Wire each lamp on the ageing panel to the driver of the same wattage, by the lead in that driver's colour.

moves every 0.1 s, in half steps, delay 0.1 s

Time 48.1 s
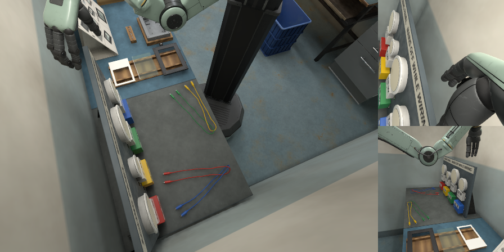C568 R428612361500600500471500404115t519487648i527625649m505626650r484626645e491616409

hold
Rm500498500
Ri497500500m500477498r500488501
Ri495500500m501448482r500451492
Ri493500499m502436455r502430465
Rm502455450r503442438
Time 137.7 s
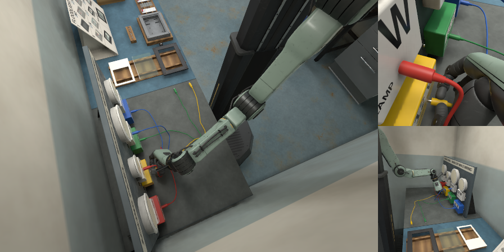C568 R473725287469585457469534589000t520543629i526566632m508554576r487552568e569658340

hold
hold
R495498497
R492496494
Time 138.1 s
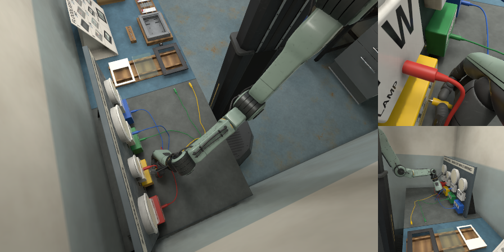C568 R473725287469585457469534589000t520543629i525566632m508554576r487552568e569658340

R489496493
R488496494
R489496493
hold
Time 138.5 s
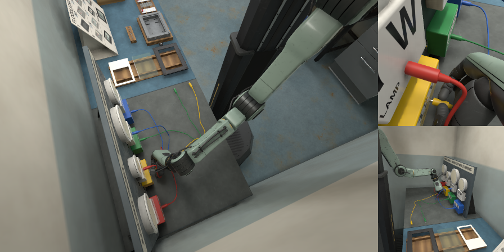C568 R473725286469585457469534589000t519543629i525567632m508554576r487552568e568657340

hold
R489496493
R487494490
R484494490
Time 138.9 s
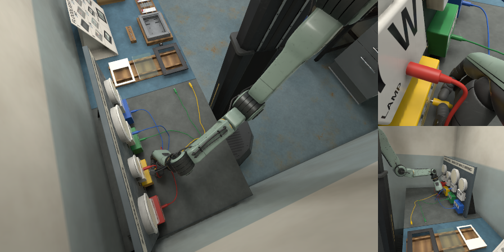C568 R473725286469585457470534589000t519544628i525567632m508554576r487552568e568657339

R483496488
hold
hold
R488496492
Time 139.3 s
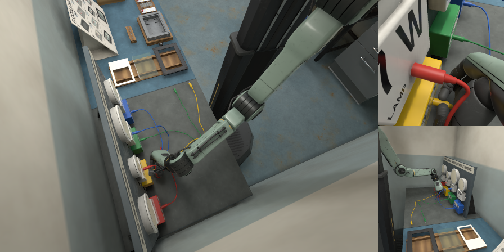C568 R472725286469585457470534589000t519544628i525567632m508554576r487552568e567657339

hold
hold
R497498497
R503500500
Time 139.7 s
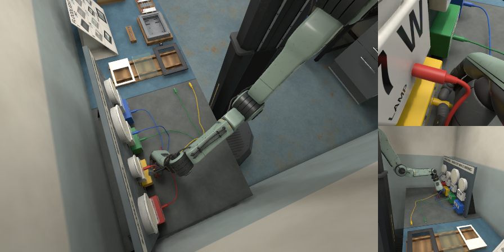C568 R472725286469585457469534589000t519543629i525567632m508554576r487552568e567657339

R504500502
hold
hold
hold
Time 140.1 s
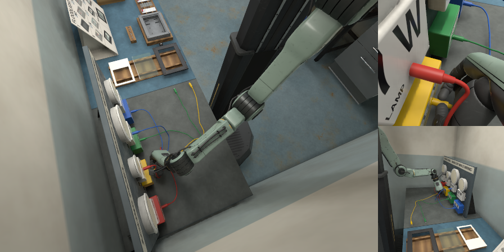C568 R472725286469585457469534589000t520543629i525566632m508554576r487552568e568657340

R503500500500500500500t504512493i502488491m500499503r500498502
Rt503501498i500502496m500500507r500497508
R503500500498500501500t502492499i498511498m500499512r500498507
R501498502t501491500i498513499r500498508
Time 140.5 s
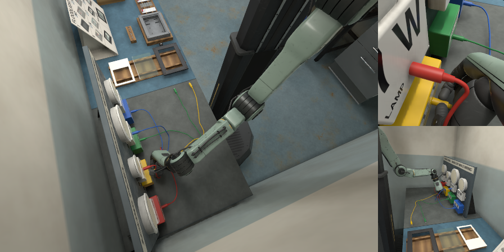C568 R472725286468584457469534589001t522541628i525570629m508553583r487549574e568657340

R500498500500502503500t500490502r500499506
R499500498498502504500t500493501i499503500m500500502
R501498502498502504500t501496501
R513484513t501498500i500499500
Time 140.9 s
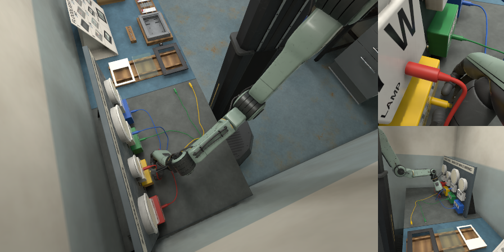C568 R472725286466583456469534589015t522531629i523579630m508552589r487548580e570658341

R526470523t501500500
R540460540501502502500t500501500
R548452556501506502500t499503499
R558450574503520500500
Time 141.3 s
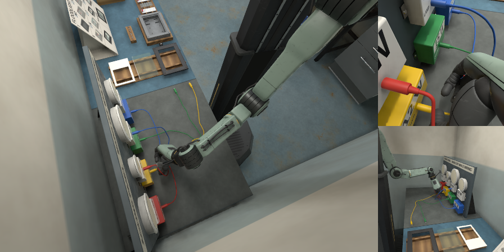C568 R480716295464583457471533590014t523532629i523579630m508552589r487548580e579662349

R562452589508534501500t500502500
R561458597511540501500
R556468601512542498500
R552476608512542498500
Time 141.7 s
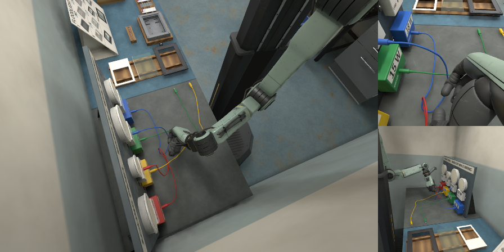C568 R493707317454585474497528596012t522534629i523579630m508552589r487548580e588665357

R548482610512542498500
R548488613510542497500
R545494615510542500500
R542502615508538501500
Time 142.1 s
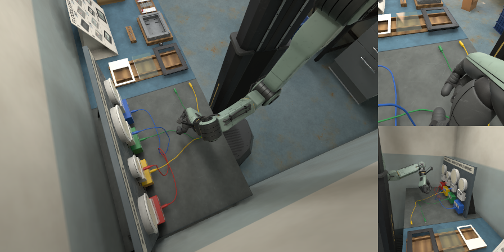C568 R503704343449586495527521594012t522534629i523579630m508552589r487548580e596667364

R539508618508536504500
R538514619508536501500
R536518617509538498500
R532524616509542498500
